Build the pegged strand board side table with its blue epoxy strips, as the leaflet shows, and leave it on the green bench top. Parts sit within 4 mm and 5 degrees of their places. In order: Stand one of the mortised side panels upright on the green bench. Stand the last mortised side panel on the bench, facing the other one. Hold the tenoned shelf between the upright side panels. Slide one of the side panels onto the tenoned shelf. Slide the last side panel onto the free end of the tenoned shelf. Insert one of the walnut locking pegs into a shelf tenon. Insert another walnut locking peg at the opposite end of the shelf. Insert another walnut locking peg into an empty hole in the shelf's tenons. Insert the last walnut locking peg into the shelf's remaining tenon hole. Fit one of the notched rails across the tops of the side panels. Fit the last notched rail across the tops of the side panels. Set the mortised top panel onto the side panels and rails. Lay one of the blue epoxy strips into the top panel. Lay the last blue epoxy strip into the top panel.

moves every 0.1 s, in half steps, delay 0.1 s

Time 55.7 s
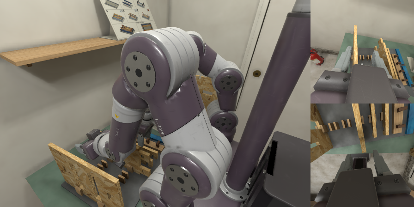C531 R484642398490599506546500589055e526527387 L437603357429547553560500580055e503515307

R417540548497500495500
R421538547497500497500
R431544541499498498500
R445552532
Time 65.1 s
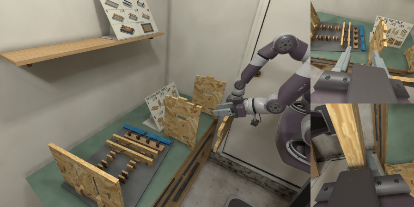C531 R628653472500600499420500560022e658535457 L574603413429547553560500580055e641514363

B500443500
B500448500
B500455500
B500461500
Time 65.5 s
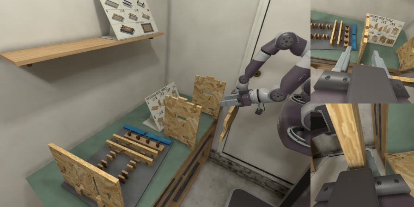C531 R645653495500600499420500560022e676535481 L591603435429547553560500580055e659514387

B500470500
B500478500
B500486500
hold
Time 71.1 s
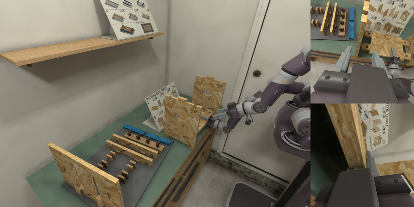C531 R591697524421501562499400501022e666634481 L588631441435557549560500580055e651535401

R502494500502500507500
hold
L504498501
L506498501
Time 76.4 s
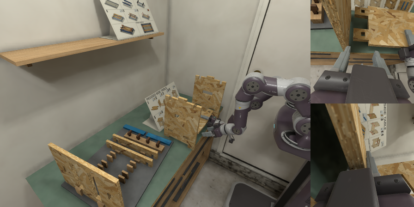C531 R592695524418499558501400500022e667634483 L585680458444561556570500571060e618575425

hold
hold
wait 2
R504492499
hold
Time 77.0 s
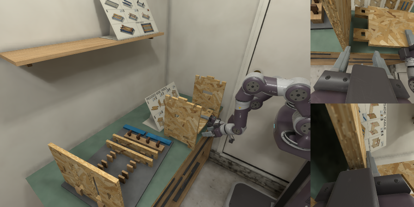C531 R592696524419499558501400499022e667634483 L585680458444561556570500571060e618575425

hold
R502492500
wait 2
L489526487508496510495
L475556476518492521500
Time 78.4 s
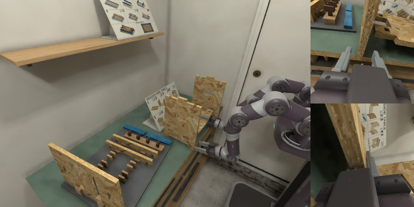C531 R592695524418499558501400499022e667634483 L570705450424526559562500579055e609621419

L456512537
L454512536
L456512537
L459512535
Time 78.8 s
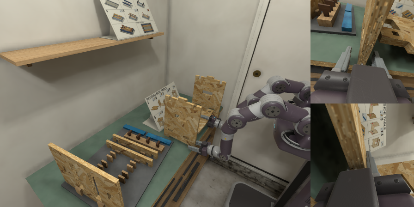C531 R592695524418499558501400499022e667634483 L560708458424526559561500579055e609625422

L476506521
hold
L502496499
hold
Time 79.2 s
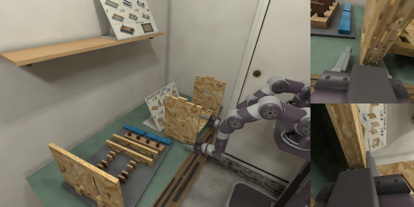C531 R592695524419499558501400499022e667634483 L556710462424526559561500579055e609626423

L502498499500500502460
L502498500500500502460
L502496500500500500460
L502496499500500500477
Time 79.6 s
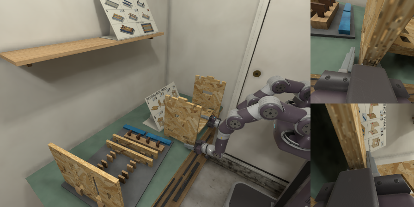C531 R592695524419499558501400499022e667634483 L556710462424526559561500579022e609626423

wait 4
R502494499
hold
hold
hold
R504494501 L507496506
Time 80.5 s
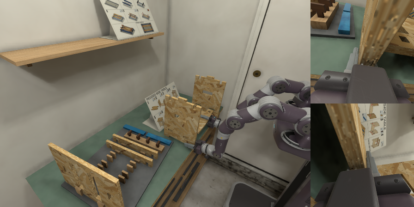C531 R592695524419499558501400499022e667634483 L555710462424526559561500579022e609627423

R504496501 L513496513500502498500
L517496516
L517496516500506498500
L517496516
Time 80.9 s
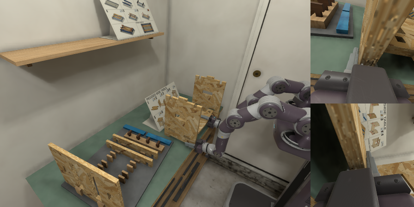C531 R592696524419499558501400499022e667634483 L557710464423526559561500579022e611626425

L515496514500506500500
R502490500 L510496511
R502488500
R502492499
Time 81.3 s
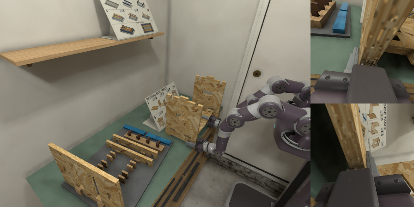C531 R592695524418499558501400499022e667633483 L559710466424526560562500579022e611626426

R504498499 L505496503
R502500500
R504500501
R504494499
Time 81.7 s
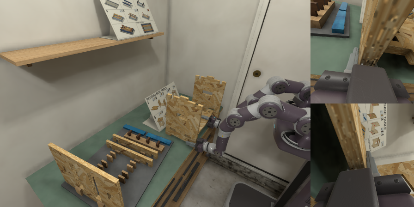C531 R592696524419499558501400499022e667635483 L559710466424526560562500578022e611626427

R504488499 L505496503
R502486500
R502488500
R502492500
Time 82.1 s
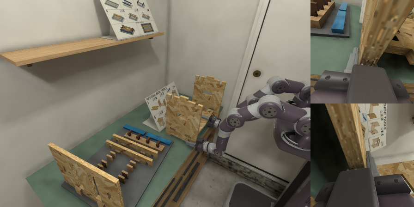C531 R592695524419499558501400499022e667633483 L559710466424526560562500579022e611626427

R502496500 L505496503
R504500501
R504500499
R504496499
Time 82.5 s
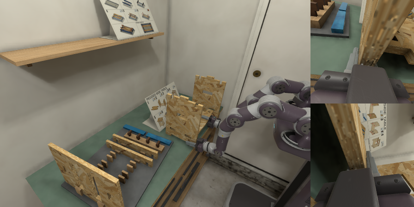C531 R592696525419499558501400499022e667635483 L559710466424526560562500578022e612626427

R502488499501498504500 L505496503
R502486500
R502488499
R502492499
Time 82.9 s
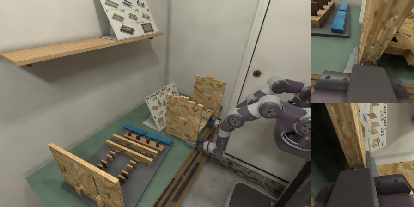C531 R592695524418499558501400499022e667634483 L559710466424526560562500579022e612627427

R502496499
L507496504
L509496506
hold
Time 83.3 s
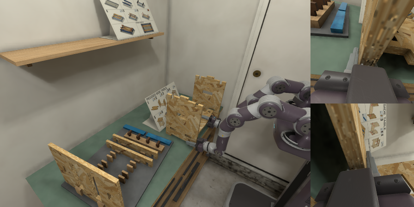C531 R592696524418499557501400500022e667634483 L560710467424526560562500579022e612626428

hold
hold
L510496509
L515496516500500498500
L521496524
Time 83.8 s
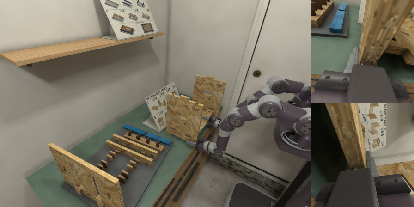C531 R592696524418499557501400499022e667634483 L560710468424526559561500579022e613626430

L525496526
L525496526
L525496526
L524496528
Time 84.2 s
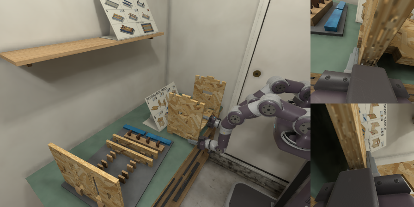C531 R592696524418499557501400500023e667634483 L564710472423526558560500580022e617626434

L524496528
L524496528
L523496526
L518496519
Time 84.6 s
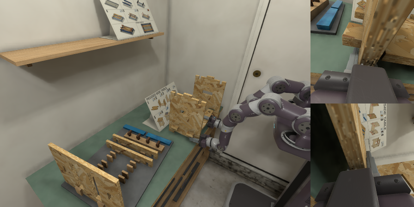C531 R592696524418499558501400500023e667634483 L568710477423526558561500580022e620626438

hold
hold
hold
L504496501502502500528
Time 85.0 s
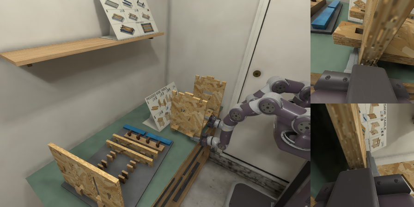C531 R592696524418499557501400500022e667634483 L569710479424526559561500579022e621626439

hold
hold
hold
hold
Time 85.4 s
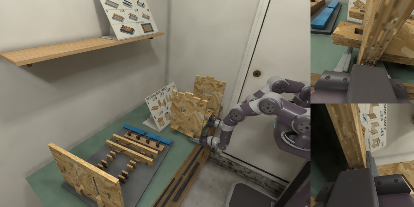C531 R592696525418499557501400499022e667634483 L569710479424526560562500579050e620626439

hold
hold
L530488476
L559478452
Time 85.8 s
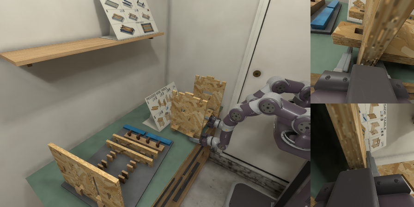C531 R592696524418499557501400500022e667634483 L571709477424526560562500578050e621625438

L571474443
L568474446500500502500
L555480460494502509500
L541484475488502516500
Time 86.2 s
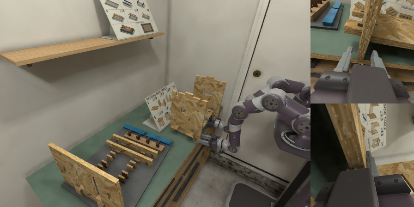C531 R592696524418499558501400499022e667634483 L585704467424526560563503578050e624621438

R502494500 L526488494481504520500
L517492506476504525500
L512492511475504529500
L510494511475504529500
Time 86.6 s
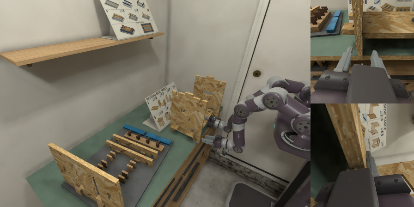C531 R592696525418499557501400500022e667634483 L588703467422523558562523575050e627621440

L510494511475506527500
L511492513475506527500
L512492511475504527500
L512492511473504526500
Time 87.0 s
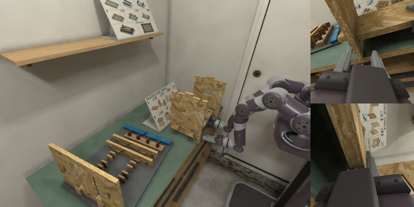C531 R592696525418499557501400499022e667634483 L590702470420518557557552564050e633623445

L512492511473504528500
L510492511475504529500
L511492513475506527500
L511492513475506527500
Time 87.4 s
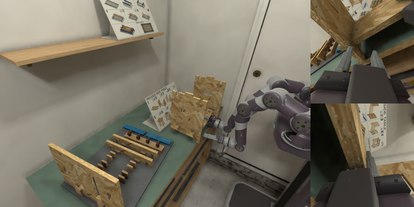C531 R592696525418499557501400500022e667634483 L592700473419513557546574549050e636625447

L511492513475506527500
L512492511475504527500
L512494511475504527500
L512494511473504528500
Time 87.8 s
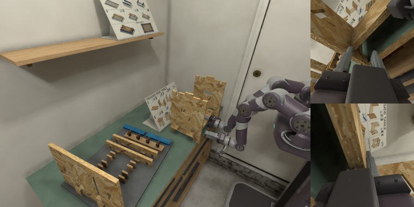C531 R592696525418499557501400499022e667634483 L594699476419507558531590532050e639627449

L511492513473506528500
L511492513475506527500
L512492511475506527500
L511492515475504527500
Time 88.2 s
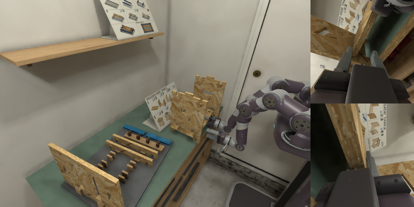C531 R592696525418499557501400500022e667634483 L596698478420503560512598512050e641628450

L500494527480504522500
L485494538486504515500
L468496550492502508500
L455496561
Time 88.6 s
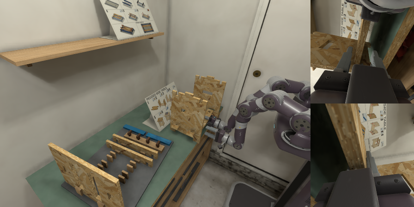C531 R592696525418499557501400499022e667634483 L594698485421500561500600501050e641629451

L449498558
L449496550
L449498543
L452496538
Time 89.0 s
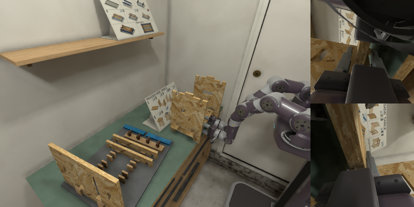C531 R592696525418499557501400500022e667634483 L581698498421499561499600500050e636630451

L470498522
hold
hold
hold
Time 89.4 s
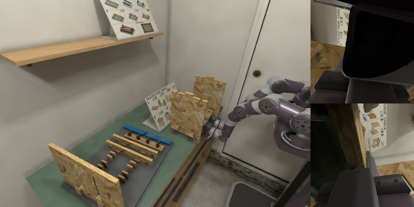C531 R592696525418499557501400500022e667634483 L577698501421500561500600500050e634631451

L502498499500500500460
L502498499500500500460
L502496499500500500467
hold
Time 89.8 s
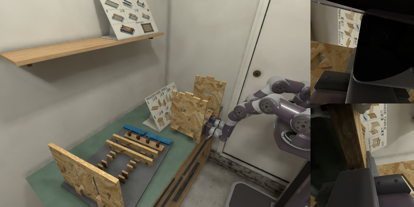C531 R592696525418499558501400500022e667634483 L577697501421499561499600500022e634631451

hold
R500492498503500505500
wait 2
R500496498502500500522 L503504497503500497500
L503502497
L503500497507502496500
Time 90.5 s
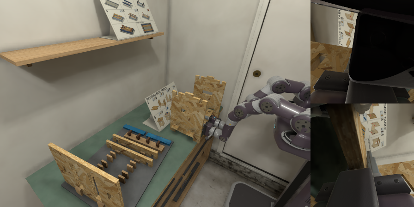C531 R592695525418499558500400499044e667633483 L577697501421499561498600499023e634631451

L503494497510502494500
L503494497510500494500
hold
hold
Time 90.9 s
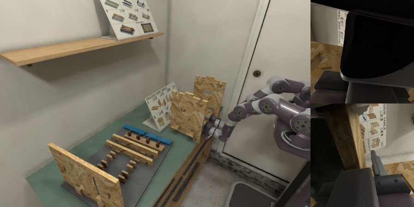C531 R592695525418499558501400499044e667634483 L577697501421499561499600500023e634631451

R532498477500500500515
R560498455
R573496445
R572496447500500502500
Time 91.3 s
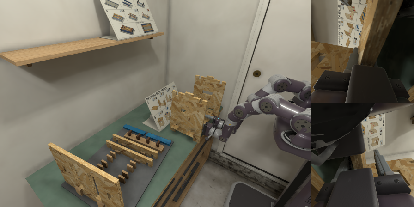C531 R602695517418499558500400499059e668630479 L577697501421499561499600501023e634631451

R570488463495504503500
R566476483488508505500
R560460508482512508500
R555448528477516509500
